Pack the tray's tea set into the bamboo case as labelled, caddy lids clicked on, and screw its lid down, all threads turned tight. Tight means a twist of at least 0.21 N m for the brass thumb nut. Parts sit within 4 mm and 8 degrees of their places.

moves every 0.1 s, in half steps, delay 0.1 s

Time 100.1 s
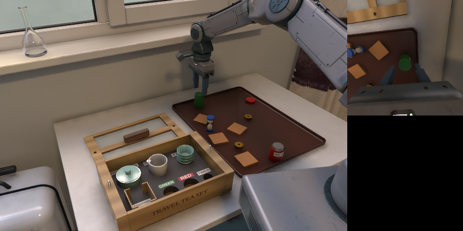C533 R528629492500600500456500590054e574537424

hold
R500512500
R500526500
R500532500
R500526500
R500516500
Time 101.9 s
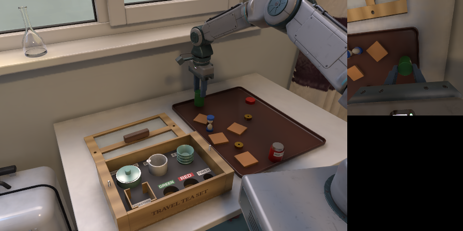C533 R528631492500600500456500590038e574539425

R489432451e517426472
R482448418e518414464
R476468396e510416459
R474484389e502426456
R472492389
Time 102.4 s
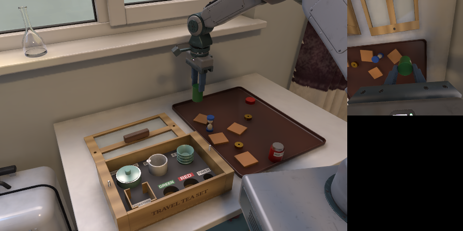C533 R524618474500600501456499590038e577520417

R474492389
R474492389
R476492390
R474492389
R474492389
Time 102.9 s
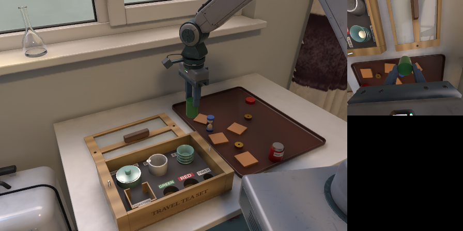C533 R517616445500600501456499590038e574505405

R474494389
R474494389
R474492389
R474492389
R476492390
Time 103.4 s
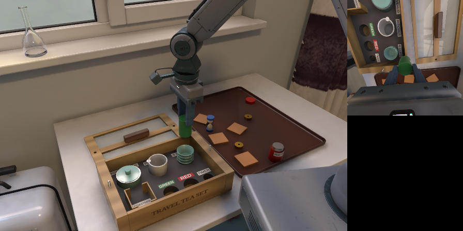C533 R509614416500600500456499590038e569495392

R475492392
R475492392
R473494391
R476496394
R477498403
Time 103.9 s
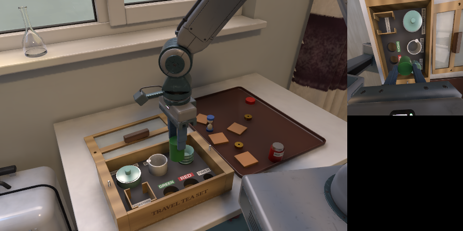C533 R502612387500600500456499590038e562489379

R483504427
R488508453
R495510474
R498506489
R499504497
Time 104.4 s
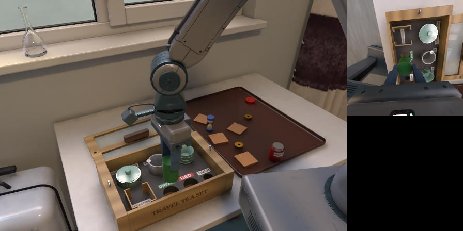C533 R499614373500600500456500590038e557488372

hold
hold
hold
R502510501
R501524503
R501544503
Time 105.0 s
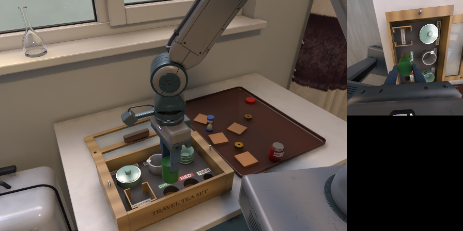C533 R499615373499600500456500590038e556489373

R499556502
R500552500
R500538500
R500530500
R500528500
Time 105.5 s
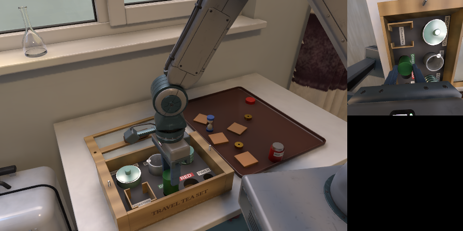C533 R499627373500600500456500590038e548495376

R500528500
R502524501
R502514501
R500504500
hold
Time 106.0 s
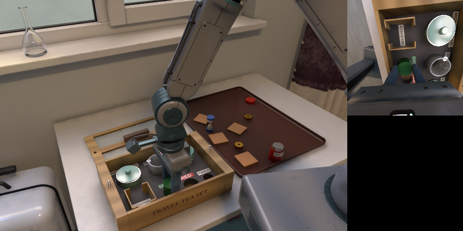C533 R499633373500600500456500590038e544498376

R500502500501500498500
hold
hold
R500502500500500500512
hold
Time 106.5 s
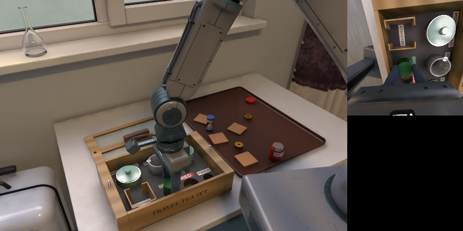C533 R499633373500600500456500590041e543499376

R500500500
hold
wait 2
R500486500
R502470501
R504448501
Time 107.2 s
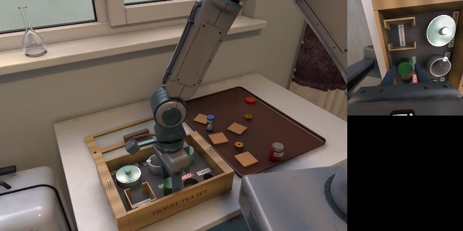C533 R499633373500600500456500590050e544498376

R505432508500500500503
R520436531
R538454557
R551480578
R558500589
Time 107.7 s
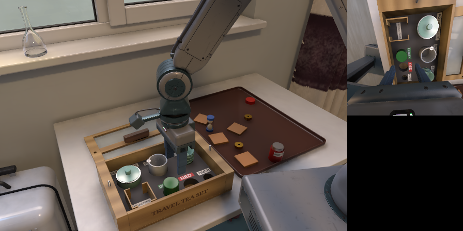C533 R503618379500600500456500590053e557490376

R561512592
R561516592
R561516592
R560514594
R560516594
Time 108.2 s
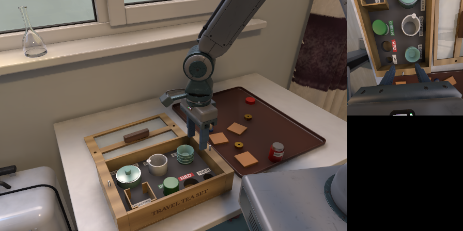C533 R519621403500600500456500590053e569491386

R559516591
R559516591
R561514592
R561516592
R561516592
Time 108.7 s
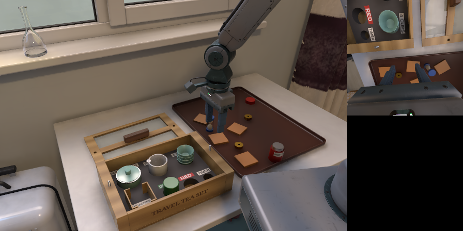C533 R535625427500600500456500590053e580496398

R560516594
R560514594
R558514593
R559516591
R561516592502500501500
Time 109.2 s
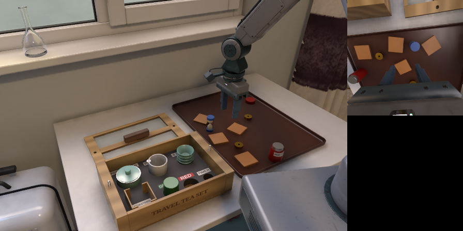C533 R551629452501600500456500590053e591505408

R560516594
R560516594
R559516591
R559516591
R559516591
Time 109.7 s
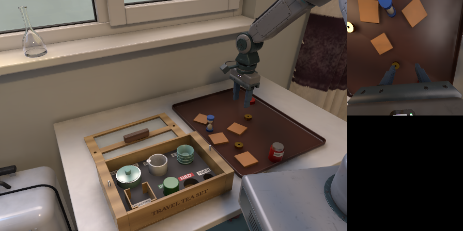C533 R567633476500600500456500590053e601518418

R556518588
R551520580
R537520559
R524518537
R512512520
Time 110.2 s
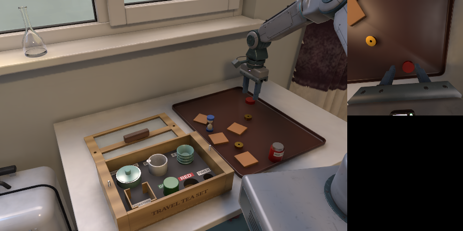C533 R581638497500600500456500590053e606534425

R505508508
R499504502
hold
R500500500
hold
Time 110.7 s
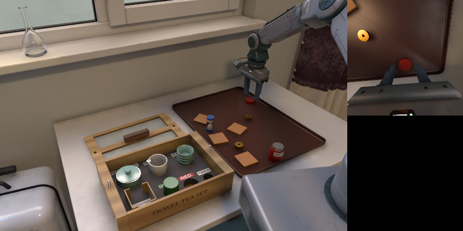C533 R582640499500600500456500590053e606538426

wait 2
R500512500
R500524500
R500530500
R500526500
R501514498
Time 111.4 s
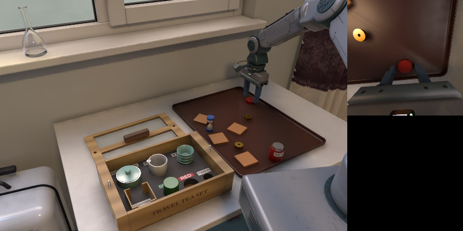C533 R582644499500600501456500590053e606540427

hold
R500500500
R500500500500500500477
hold
hold
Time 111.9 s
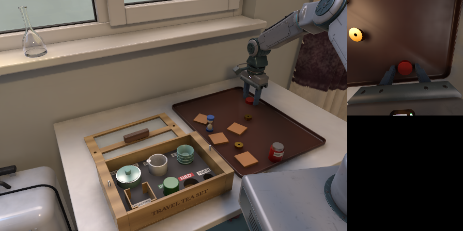C533 R582646499500600501456500590052e606541428

hold
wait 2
R500490496
R501478487
R501466464e520452482
R498462437
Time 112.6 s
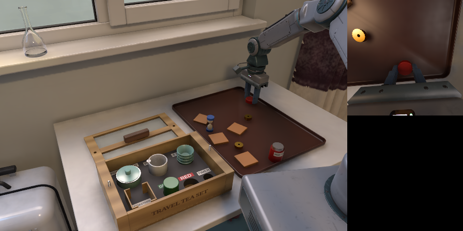C533 R582644498500600501456500590039e606539427

R498466416
R498472400
R500476395
R501476393
R500478395
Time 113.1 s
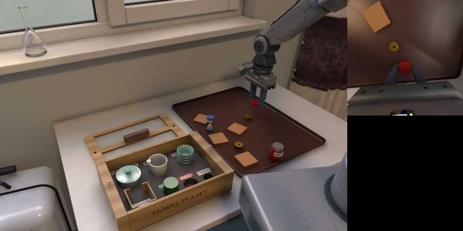C533 R582636477500600501456499590039e611518417

R500480395
R498480394
R498478394
R498478394
R498478394
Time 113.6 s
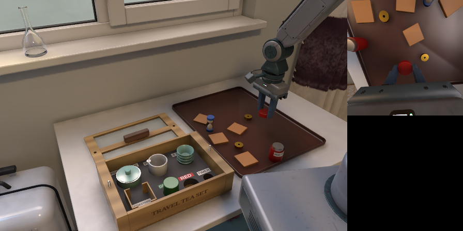C533 R581630449500600501456499590039e609501404

R498480394
R499480397
R499484403
R499490414
R499498435
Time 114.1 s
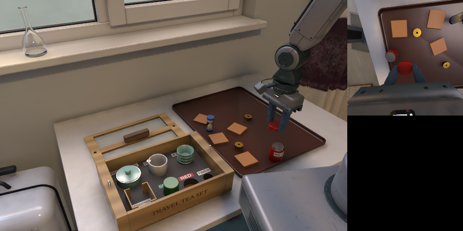C533 R581625422500600501456499590039e604488389

R501502460
R499506480
R499506491
hold
R500502500
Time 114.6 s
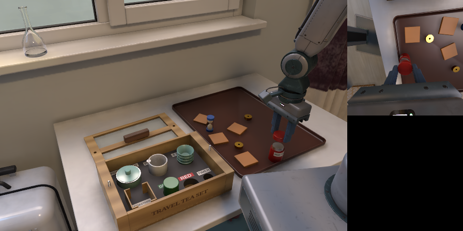C533 R580626412500600501456500590039e601486385

hold
hold
hold
R502512501
R501524503
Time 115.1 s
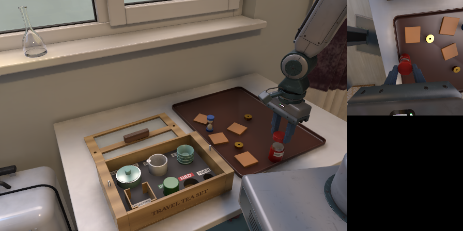C533 R580626412500600501456500590039e601486385

R499534502
R500534500
R501528498
R500520500
R500510500
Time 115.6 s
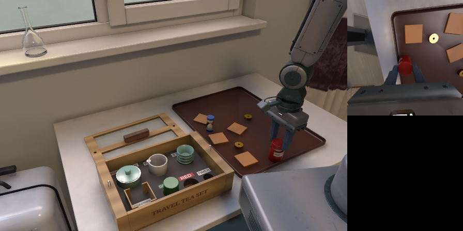C533 R581633412500600501456500590039e596490392

hold
hold
R500502500
R500502500500500500510
R500500500
R500498500
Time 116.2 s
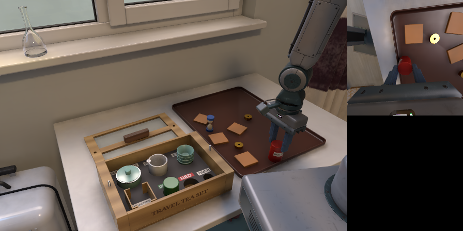C533 R581635412500600501456499590040e595491393

R500492500
R500486500
R500482500
R500484500
R500490500
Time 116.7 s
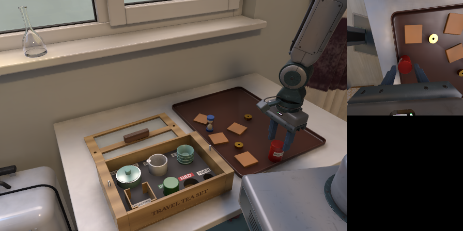C533 R580632412500600501456499590049e597489391

hold
hold
R500500500500500500469
hold
hold
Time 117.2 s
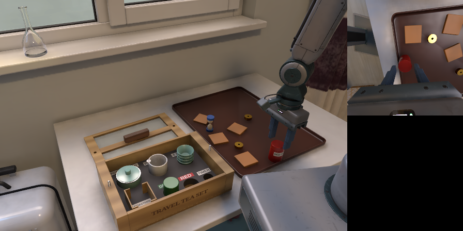C533 R580631412500600501456499590047e598489390

hold
hold
R500506500
R500512500
R500518500
R500518500
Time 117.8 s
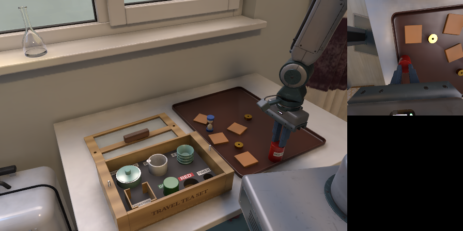C533 R580632412500600501456499590018e597489391

R500522500
R500528500
hold
R500528500
hold
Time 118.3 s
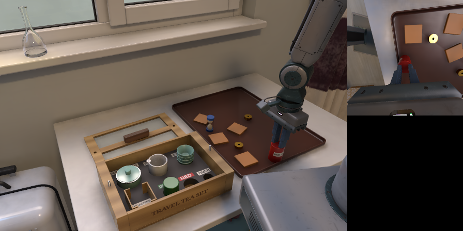C533 R581633412501600501456499590018e596490392

hold
R500518500
R500506500497500501536
R500492500
R501482498
R500478500
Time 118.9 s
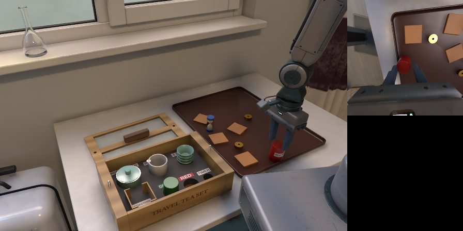C533 R581632412500600500456500590053e598490391

R500486500
R502494501
R500498500
R500498500
hold
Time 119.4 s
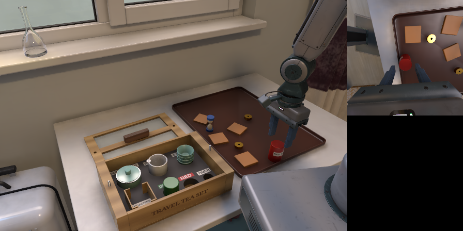C533 R581629412500600500456500590054e600488388

hold
hold
R500506500
R499514502
R499522502
R499528502
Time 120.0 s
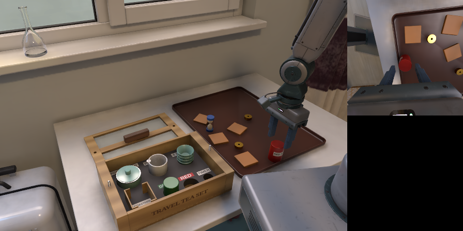C533 R580631413500600500456500590054e600488389

R500524500
R500516500
R500506500
R500502500
hold
